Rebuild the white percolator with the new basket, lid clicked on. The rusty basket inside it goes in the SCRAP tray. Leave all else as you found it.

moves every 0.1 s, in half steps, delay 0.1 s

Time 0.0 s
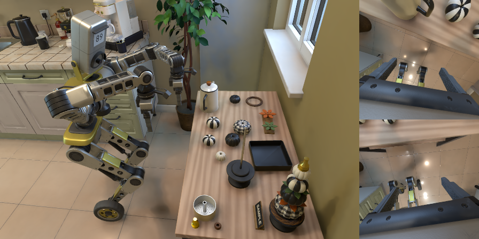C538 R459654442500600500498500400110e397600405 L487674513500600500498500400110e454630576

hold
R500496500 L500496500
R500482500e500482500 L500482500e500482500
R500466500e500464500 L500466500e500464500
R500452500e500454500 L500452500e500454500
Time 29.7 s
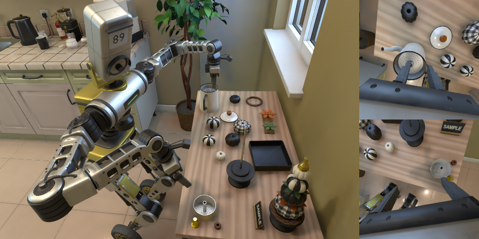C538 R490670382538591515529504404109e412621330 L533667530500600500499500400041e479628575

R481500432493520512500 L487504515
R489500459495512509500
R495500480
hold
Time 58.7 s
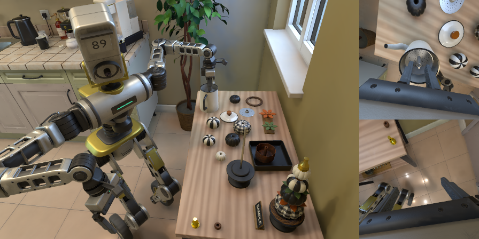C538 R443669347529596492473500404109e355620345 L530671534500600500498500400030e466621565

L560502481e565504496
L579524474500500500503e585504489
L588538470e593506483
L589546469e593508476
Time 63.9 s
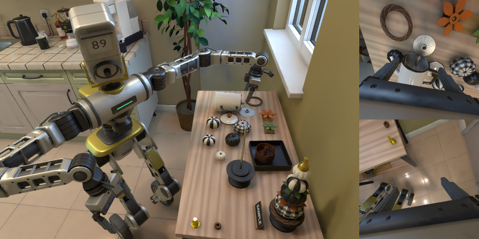C538 R443669347529596492473500404109e355620345 L578681521475597504484500401101e522630537

L497496504502506508500
hold
L500500500501500502500
hold
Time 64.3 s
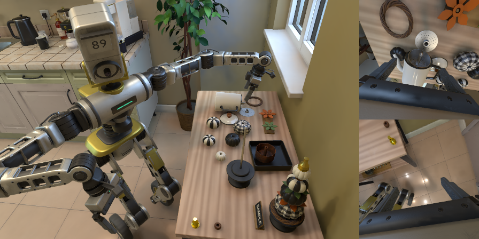C538 R443669347529596492473500404109e355620345 L578680522469595507479500402110e525630534

hold
hold
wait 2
L496514502
L493528503
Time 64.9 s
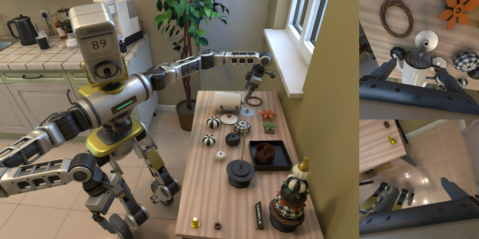C538 R443669347529596492473500404109e355620345 L577681522468595507480500402110e524631534

L488538503
L486542502
L486538504
L490532502499498498500
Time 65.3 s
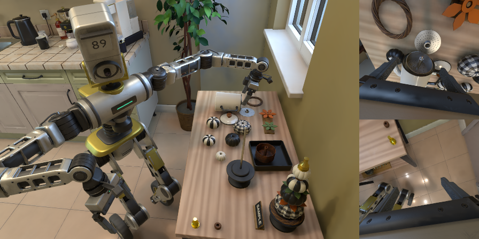C538 R443669347529596492473500404109e355620345 L575689523468595507480500402110e522631537

L492530502
L490528502500500500500
L490526502
L492522502
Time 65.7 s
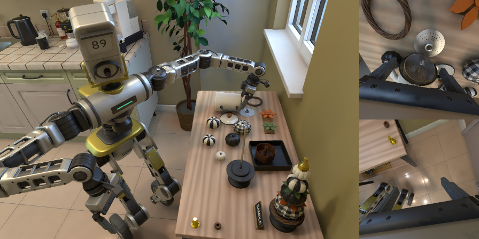C538 R443669347529596492473500404109e355620345 L573695523468595506480500402110e521631538

hold
hold
L500500500
hold
L500500500500500500497
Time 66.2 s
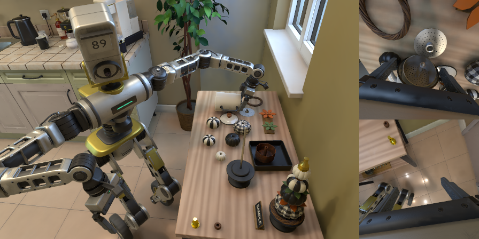C538 R443669347529596492473500404109e355620345 L572697523469595506480500402110e521631539

hold
L500500500500500500497
hold
L500500500500500500497
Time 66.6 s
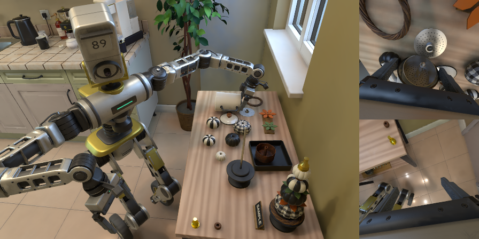C538 R443669347529596492473500404109e355620345 L572697523469595506480500402104e521631539

hold
L500500500500500500497
hold
L500500500500500500497
L500500500500500500497
L500500500500500500497
hold
L500500500500500500497
L500498500
L496490500
L492480502
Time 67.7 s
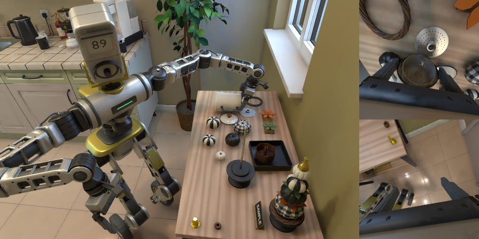C538 R443669347529596492473500404109e355620345 L572696523469595506480500402101e521631539

L487472501
L484468503
L481466502
L479466503
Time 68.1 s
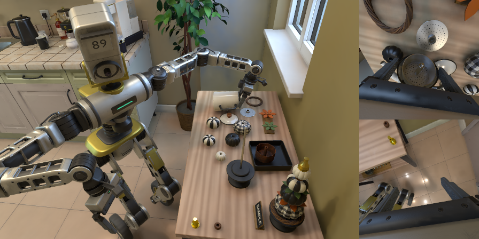C538 R443669347529596492473500404109e355620345 L569691524469595507480500402101e519629542

L478468504
L478468504e483496519
L476470505e481500520
L473472504
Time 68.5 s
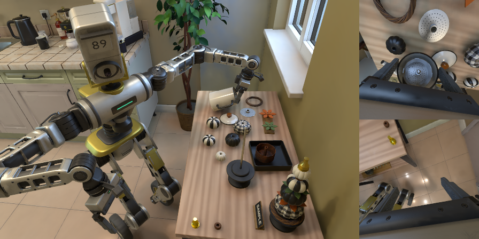C538 R443669347529596492473500404109e355621345 L564683525469595507480500402101e513627547

L473474504
L471476505
L471478505
L469480505
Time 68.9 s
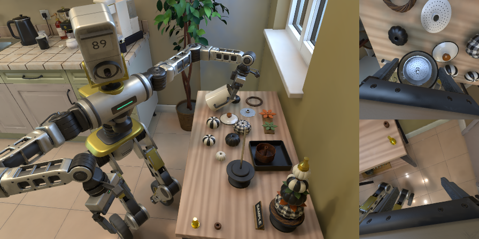C538 R443669347529596492473500404109e355620345 L557678526469595507480501402101e508626551

L468480506498498501497
L468482506498500501497
L471486505501500502497e477486513
L477490502501500502497e482482508
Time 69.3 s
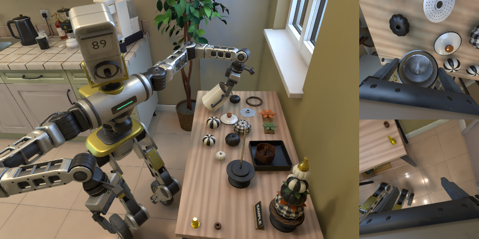C538 R443669347529596492473500404109e355620345 L551675528469595506480500402101e504625554

L487494501500500500497e491488504
L496496500498500501497e496498502
L500498500498500501497e500500500
L500500500500500500497e502500499
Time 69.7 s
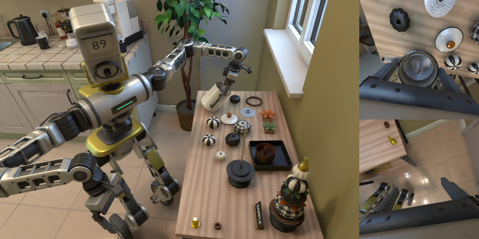C538 R443669347529596492473500404109e355621345 L549674528469595506480500402101e501622555

L500500500500500500497e502500499
L500500500500498500497e502500499
L500500500500498500497e502500499
Le502500499
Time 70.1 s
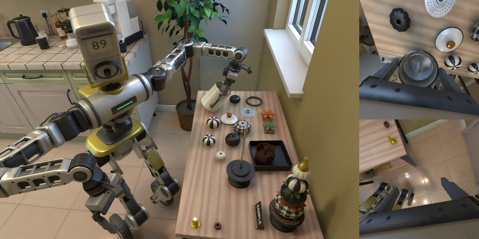C538 R443669347529596492473500404109e355621345 L549674528469595506481500402101e501622555

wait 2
L496498500498500496500
L492496502498500492497
L484496503498500486500e462482518
L478494504497500479500e446474521
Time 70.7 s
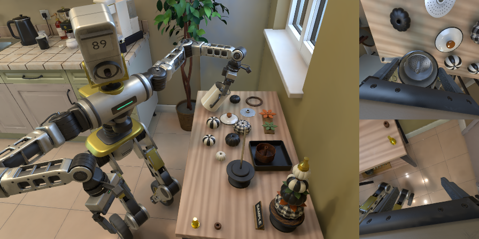C538 R443669347529596492473500404109e355621345 L548674528472596506480500402101e499622556

L473494504498500477500e438480523
L473496504498500477500
L475498503497500475500
L473498504497500475500
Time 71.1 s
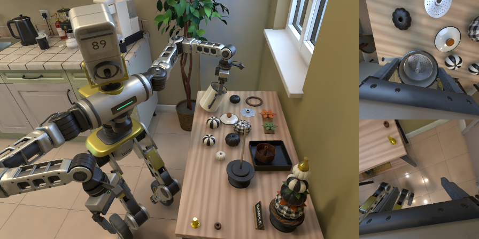C538 R443669347529596492473500404109e355620345 L542673529490599503481501402101e482618562

L473500504498500477500e432518516
L476502505496500478500
L478504504497500479500
L479504503498500481500
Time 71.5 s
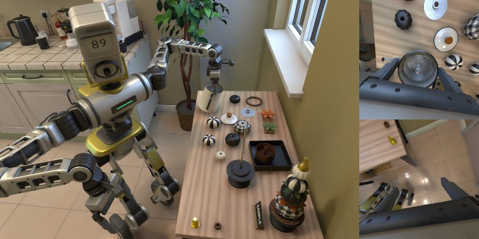C538 R443669347529596492473500404109e355620345 L536673530509600501481502402100e467621565

L484506503499500483500
L486506502498500486500
L486506502499500487500e459522497
L488508503499500487500e462542498
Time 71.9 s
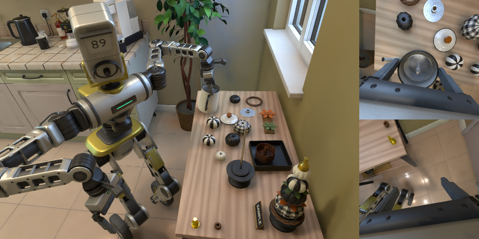C538 R442669347529596492473500404109e355621345 L532673530521598499482503402100e456624565

L491506504500502491497e481594498
L495506504499502494500e507642488
L499506503500500496500e529664473
L500506500498498496500e541642461
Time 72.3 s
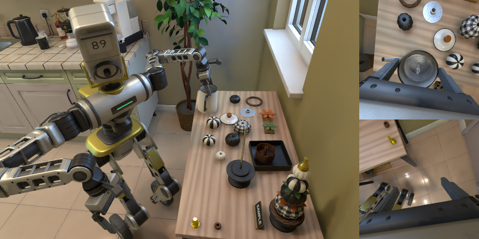C538 R443669347529596492473500404109e355620345 L530674531527596498481504402101e454642564

L502504499e531580472
Le513526490
hold
hold
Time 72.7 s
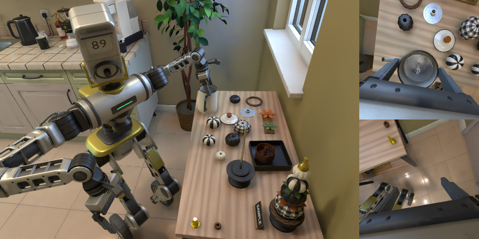C538 R442669347529596492473500404109e355620345 L530674531529596499482504402100e460660559

hold
L500500500500500500500
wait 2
L503498501500500500497
L500498500
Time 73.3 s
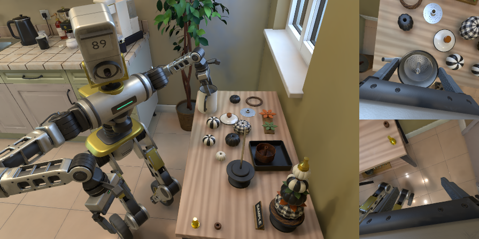C538 R443669347529596492473500404109e355620345 L530674531529596499482504402100e460660559

hold
hold
hold
L500500500500500500509
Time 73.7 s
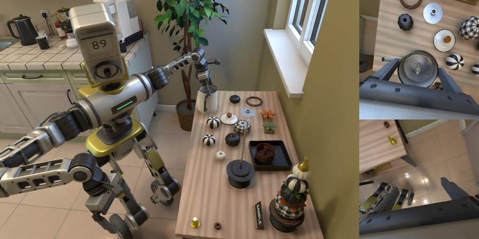C538 R443669347529596492473500404109e355620345 L530674531529596499482504402100e460660559

hold
hold
hold
hold
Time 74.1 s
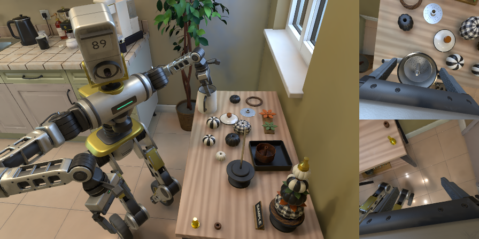C538 R443669347529596492473500404109e355620345 L530674531529596499482504402109e460660559

L502490499
L502482499499502503500e510478511
L500480500499502507500e511466515
L498480501498502510484e513464514
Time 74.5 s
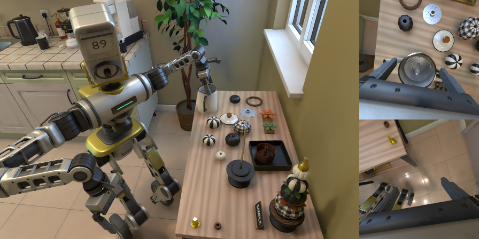C538 R443669347529596492473500404109e355621345 L530671531527596498481503402109e461656561

L494486501499504512500e510468511
L489492501501504511460e504472509
L483496501501504511460e497474508
L477498502500504513462e493474508
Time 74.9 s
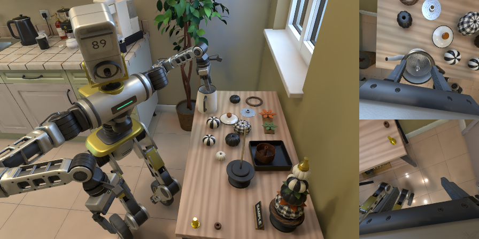C538 R443669347529596492473500404109e355620345 L528669531520598497479502402054e463651562

L478498504500504513500e492476506
L484500503499504512500e494478505
L492500502
hold
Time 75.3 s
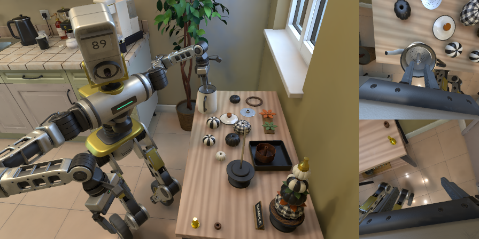C538 R443669347529596492473500404109e355620345 L524669531511599496476499403025e461646564

hold
hold
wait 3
L502514499502498499496e490488502
L503528501e479476503
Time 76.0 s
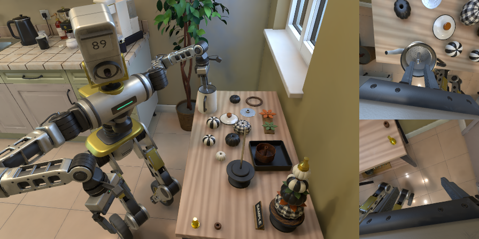C538 R443669347529596492473500404109e355621345 L524670531511599497476500403022e460645564

L504528503e479478503
L504522503e487484501
L503514501e492492502
hold
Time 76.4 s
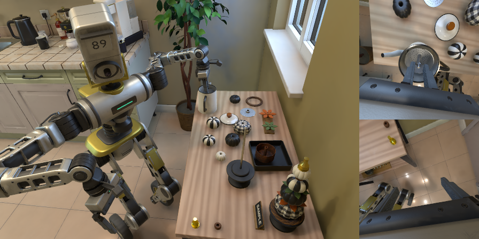C538 R443669347529596492473500404109e355620345 L525674532511599497477500403021e458641564

hold
L500500500500500500497
hold
L500500500500500500497
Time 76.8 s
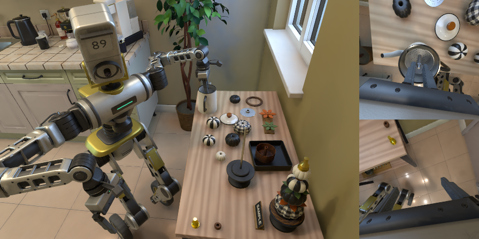C538 R443669347529596492473500404109e355620345 L525675532511599497477500403018e457641564

hold
L500500500499500498497
hold
L500500500500500500497
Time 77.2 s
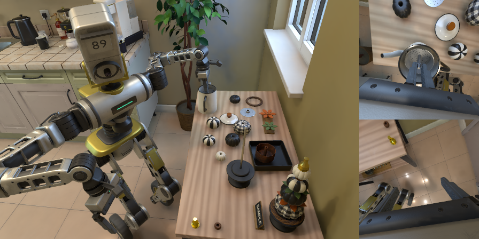C538 R443669347529596492473500404109e355620345 L525675532512599497477500403012e457641564

hold
L500500500500500500497
hold
hold
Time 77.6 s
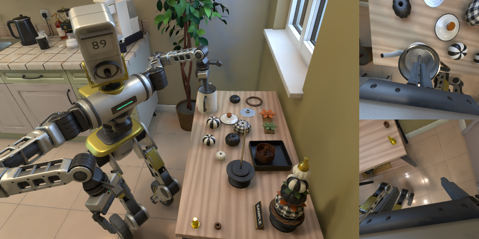C538 R443669347529596492473500404109e355620345 L525675532512599497477500403006e457641564

hold
L500494500501500502500
L502488499503500505500e511474506
L502490499503500507500e516466506
L502494499502500508500e517470503
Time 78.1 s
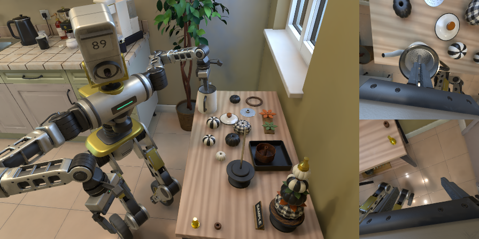C538 R443669347529596492473500404109e355621345 L525673532509600498477500403006e458639565

L502496499502500510500e517474503
L503496501503500512500
L502498499503500512500
L502498499501500513500e525476502
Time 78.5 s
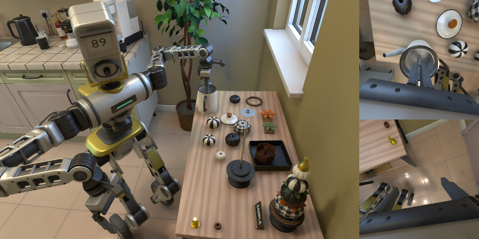C538 R443669347529596492473500404109e355620345 L526672531500600500477501403006e464632565

L502498499502498514500
L502498499504500514500e528468498
L502498499503500512500
L500500500502500510500e519478498
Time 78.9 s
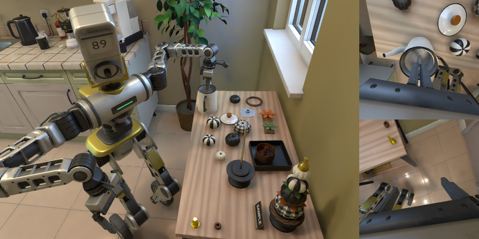C538 R443669347529596492473500404109e355621345 L526672531490599503477500403006e469626565

hold
hold
hold
hold
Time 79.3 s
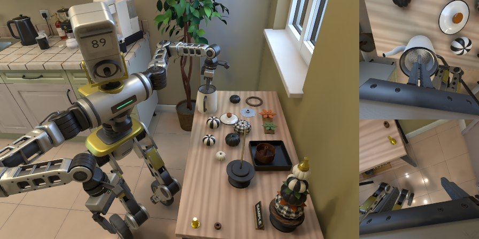C538 R443669347529596492473500404109e355620345 L526672531488599503477500403006e470625565

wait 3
L500502500
L501504502499500498500
L501506502500500496500
L501506502
L500508500
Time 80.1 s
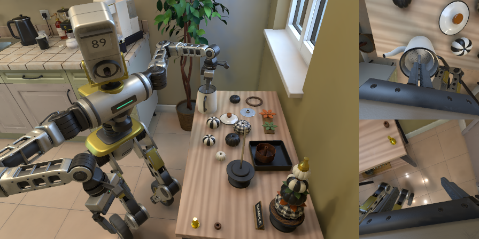C538 R443669347529596492473500404109e355620345 L526673532490599503477501403006e469625565

L500510500
L500510500
L500508500
L500506500
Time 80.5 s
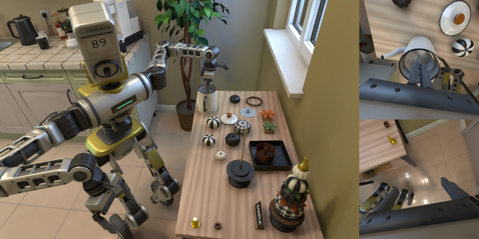C538 R443669347529596492473500404109e355620345 L526675532490599503477501403006e469625565

hold
hold
L500500500
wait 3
L500500500500500500524
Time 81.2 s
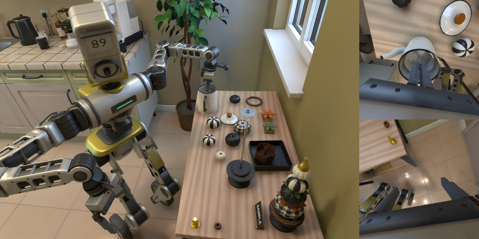C538 R443669347529596492473500404109e355620345 L526675532490599503477501403006e469625565

hold
hold
hold
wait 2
L500488500
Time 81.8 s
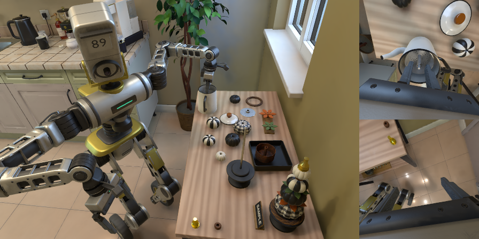C538 R443669347529596492473500404109e355620345 L526675532490599503477501403030e469625565

L502474499e502484499
L504458498500498500500e504472498
L508450498500496500503e507464497
L528464494499494498500e524472495
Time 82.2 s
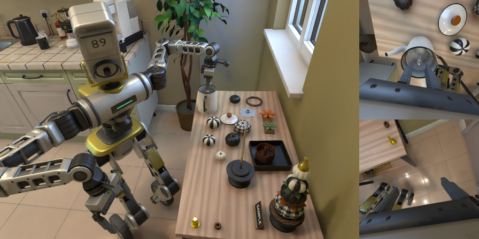C538 R443669347529596492473500404109e355620345 L527667531490599503478501402033e470620565

L550488488498492496500e543486493
L573516481498492496500e564498490
L586538477500492496500e579508485
L593550476500492496500
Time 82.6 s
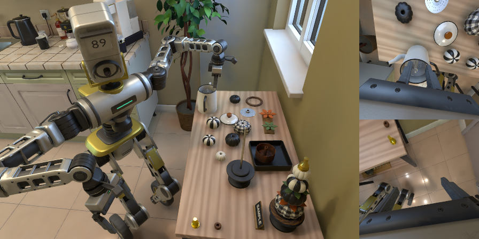C538 R443669347529596492473500404109e355620345 L541669528493600502484501401033e483619562

L593552476499492494503
L593552476499492494500
L593554476500490496500
L594554478500490496500
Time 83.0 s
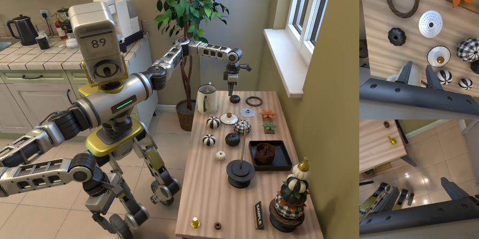C538 R443669347529596492473500404109e355620345 L561681522495600501491500400036e500622556

L592554479499492494503
L584554481499494494500
L573554481500494496500
L550544488500494496500
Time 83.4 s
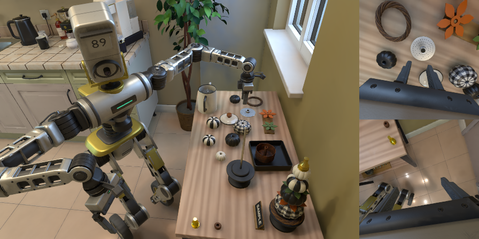C538 R443669347529596492473500404109e355620345 L577691518498600500495500400039e512625548

L524532495500496496500
L509514500
L503504501
hold
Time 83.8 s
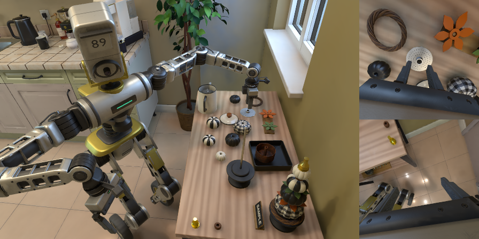C538 R443669347529596492473500404109e355620345 L582696517499600500498500400039e517628543

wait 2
L500510500500498500500
L499520498500498500495
L499534498
L500542500
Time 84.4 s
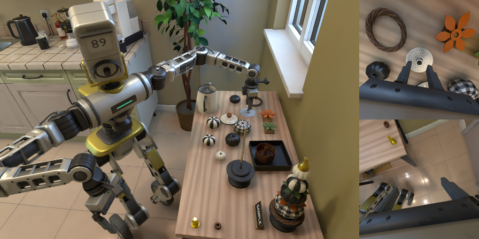C538 R443669347529596492473500404109e355620345 L582699517500600500499500400034e517628543

L500538500
L500524500
L500512500
hold
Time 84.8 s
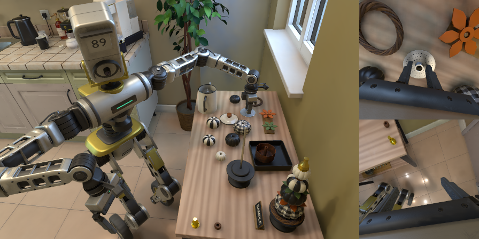C538 R443669347529596492473500404109e355620345 L582706517500600500499500400034e518629542

hold
L500498500500500500466
hold
hold
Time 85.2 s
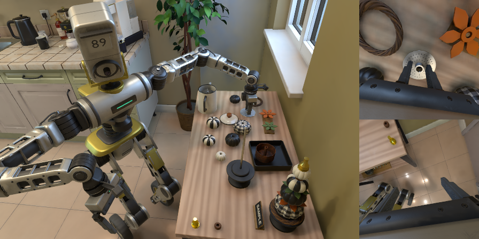C538 R443669347529596492473500404109e355620345 L582707517500600500499500400023e518629542

hold
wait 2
L500488500
L500472500
L496444500
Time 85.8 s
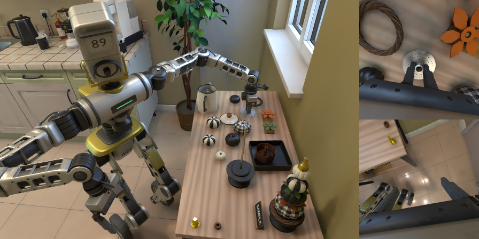C538 R443669347529596492473500404109e355620345 L582705517500600500499500400021e518629542

L487422501
L474410506
L461408512
L445414515e453486537
